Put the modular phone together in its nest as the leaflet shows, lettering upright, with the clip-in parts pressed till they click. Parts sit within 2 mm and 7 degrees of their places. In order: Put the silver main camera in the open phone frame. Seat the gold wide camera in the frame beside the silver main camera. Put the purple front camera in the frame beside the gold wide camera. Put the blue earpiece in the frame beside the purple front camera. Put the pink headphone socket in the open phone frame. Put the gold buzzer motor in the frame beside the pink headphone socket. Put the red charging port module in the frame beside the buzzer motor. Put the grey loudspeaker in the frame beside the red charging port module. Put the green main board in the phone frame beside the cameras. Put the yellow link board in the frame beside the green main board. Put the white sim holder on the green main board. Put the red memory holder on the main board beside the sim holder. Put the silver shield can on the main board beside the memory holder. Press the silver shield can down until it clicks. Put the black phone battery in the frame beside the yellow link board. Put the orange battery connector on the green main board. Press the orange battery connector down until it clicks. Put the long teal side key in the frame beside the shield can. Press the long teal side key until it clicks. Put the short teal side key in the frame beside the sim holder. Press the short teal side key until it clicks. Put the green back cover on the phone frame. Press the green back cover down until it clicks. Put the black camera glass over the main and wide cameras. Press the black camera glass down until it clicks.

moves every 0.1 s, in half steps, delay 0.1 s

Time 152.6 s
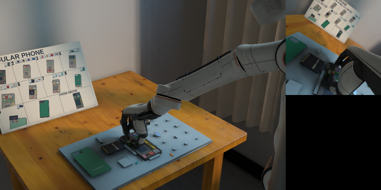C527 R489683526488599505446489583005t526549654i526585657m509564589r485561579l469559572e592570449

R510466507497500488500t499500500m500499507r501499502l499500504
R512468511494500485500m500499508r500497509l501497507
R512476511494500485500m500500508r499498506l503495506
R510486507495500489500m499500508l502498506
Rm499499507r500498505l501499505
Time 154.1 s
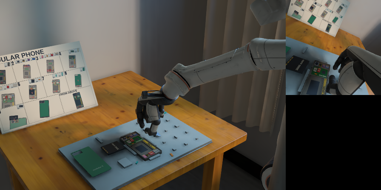C527 R503676533482598492462500593011t525544654i525590657m509562605r486557594l470555584e598570446

R567500524489532528500
R551500516494524521500
R534500511498516513500
R519500507500508506500
hold
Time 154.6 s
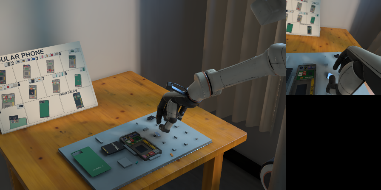C527 R515676537459591492484502599011t525544654i525590657m509562605r486557594l470555584e605570437

hold
hold
R498508499498496501500
R494518500496490501500
R490530501496488499500
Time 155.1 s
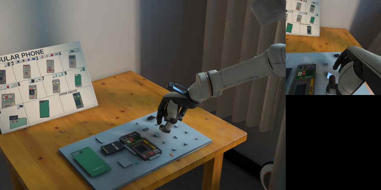C527 R515677537459591490482503598011t525544654i525590657m509562605r486557594l470555584e604570437

R487534500498490501500
R491526498498494501500
R495516497
R498508499
R498504499
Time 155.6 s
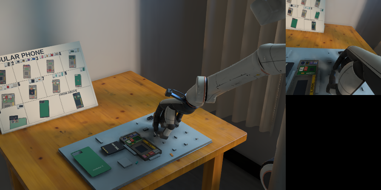C527 R513684537460591485476505597011t525544654i525590657m509562605r486557594l470555584e600570444

R499500498
hold
hold
Rt500504500i501497500
Rt500506500i501495500
Ri501495500
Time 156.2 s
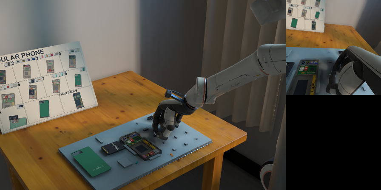C527 R512684537460591485476505597010t525544654i525589657m509562605r486557594l470555584e599570444

Ri500495500
Rt500500499i500498498r500500499
Rt500502498i500496497m500500497r500500497l500500497
Rt501504497i501495496m500500495r500500496l501500496
Ri501496498r500500496l501501496
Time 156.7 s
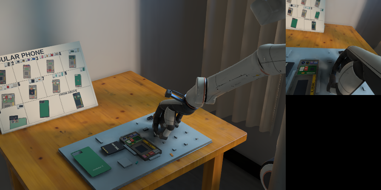C527 R513684537460591485476505597006t524546655i525586656m509562604r486557593l470556584e599570444

Rt501506498i501495499m500500495r500500496l501501496
Rt500506498m500500496r500500496l501501496
Ri500495498m500500496r500501496
Rm500500496r500501496l500501497
R500492500m500500496r499501496l500501497
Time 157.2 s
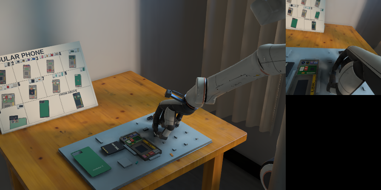C527 R512684537460591485476505597006t525547655i525586657m509562597r486557586l470557577e599570444

R500486500500502500500m500500496r499501496l500501497
R499482496499506498500m500501496l500501497
R496480495501510498500r500502498
R494482495503512495500
R494486493501512496500m500501499r500502499l500501499
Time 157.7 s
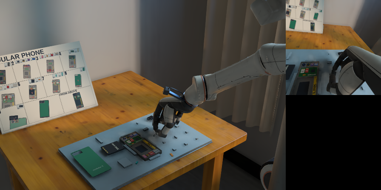C527 R512681536460591487480505598006t524547655i525586657m509563590r486559581l469559573e601570442

R492490494501514496500
R492494494500514494500
R493494496500514494500
R493492496500516494500
R492492494502518493500
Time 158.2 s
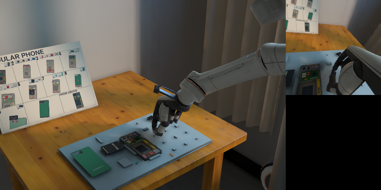C527 R510678535464593493493505600007t524547655i525586657m509564589r486560580l469560572e603570441

R485494490501528489500
R477494486499542484500
R471492486499550482500
R468496484498554480500
R466500483493558477500
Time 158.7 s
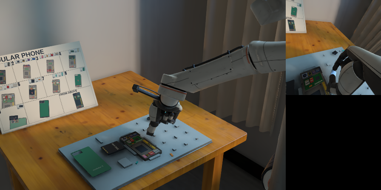C527 R506676533473596504526503597007t524547655i525586657m509564589r486560580l469560572e597570446

R465502481489560478500
R463502482488560479500
R468504484486554481500
R476504488485544486500
R485504492487532491500
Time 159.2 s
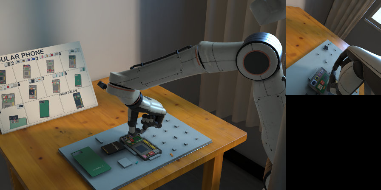C527 R497676529495600506573500568007t524547655i525586657m509564589r486560580l469560572e568576459

R492502494491518496500
hold
R499500498
hold
hold
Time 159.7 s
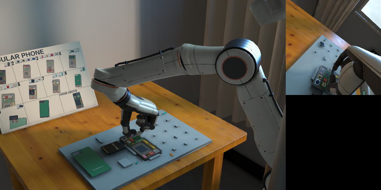C527 R495677528499600500583500555007t524547655i525586657m509564589r486560580l469560572e560581463

R497504505496500495500
R492512509493502490500
R491522511490504488500
R493524510492502488500
R498520507496500493500
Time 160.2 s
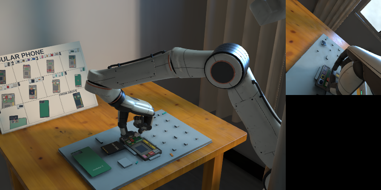C527 R493680529507600495584497554007t524547655i525586657m509564589r486560580l469560572e554585467

R501514502
R504508499
R504504499t500504498i501496498
Rt500501500i500498500
Rt500499501i500501500
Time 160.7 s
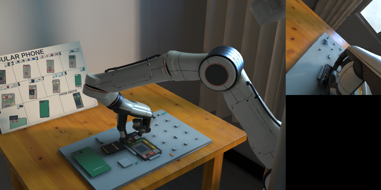C527 R493683530509599494584496554007t524547654i525586657m509564589r486560580l469560572e551588468

Rt501498501
Rt501497501i500502500
Rt500497501
Rt500497501i500502500
Rt500496501
hold
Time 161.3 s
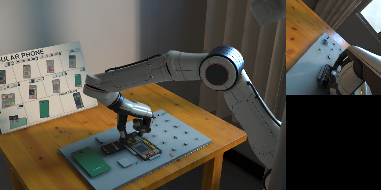C527 R493683530509599494584496554009t524546654i525589657m509564589r486560580l469560572e551588468

hold
Rt501496502
hold
hold
Rt501497503
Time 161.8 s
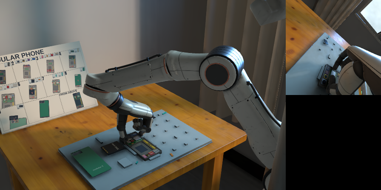C527 R493683530509599494584496554012t524543654i525589657m509564589r486560580l469560572e551588468

Rr501500500l499500500
hold
R501502498
R501496498r499500500l501500500
R502490499500504500500t500497502
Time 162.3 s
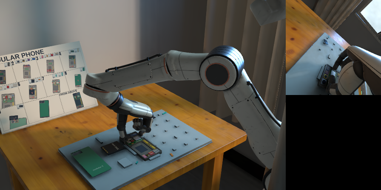C527 R493683530509599494584496554012t525544655i525589657m509564589r487560580l468560572e551588468

R502482499500510500500
R501478498500522500500t500501499m500499505r500499502l501499502
R499476496502540501500t500503498m500498510r500496505l502496504
R501482496503556503500m500498510r500498508l501498505
R500488494503568503500i500500499m500500509l500500506
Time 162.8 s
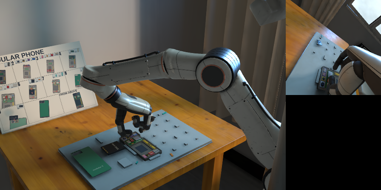C527 R493678529506600494594497533011t525543655i525589657m509562597r486557584l470557575e549590470

R498494494503574503500m500500506r500500504l500499507
R496498493504578501500m500500503r500500503
R498500492504580501500m500500502r500500503l501498504
R498500492504580501500r500500503l501500502
R500498492504576501500r500500503
